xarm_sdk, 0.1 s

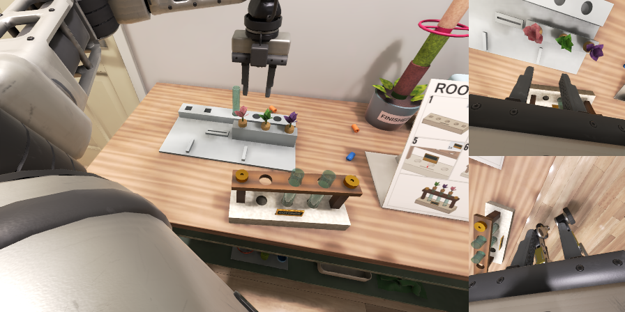R 370 -140 231, 0 0 -100, -33 -94 0, 36. L 475 294 207, 0 -1 -100, 52 -85 0, 42. Base. Head 40 49. Camera 100 50 479, 50 42 -75, 64 -77 0
right.set_servo_cartesian([370.3, -139.9, 230.8, -179.8, 0.1, -19.6])
right.set_gripper_position(280)
left.set_servo_cartesian([474.9, 294.5, 206.6, 179.8, 0.4, 31.3])
left.set_gripper_position(326)
base.move(0.0, 0.0, 0.0)
head.move(39.9, 49.0)

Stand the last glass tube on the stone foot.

right.set_servo_cartesian([370.5, -139.9, 230.8, -179.9, 0.1, -19.6])
left.set_servo_cartesian([505.4, 346.7, 204.9, 179.9, -0.1, 42.8])
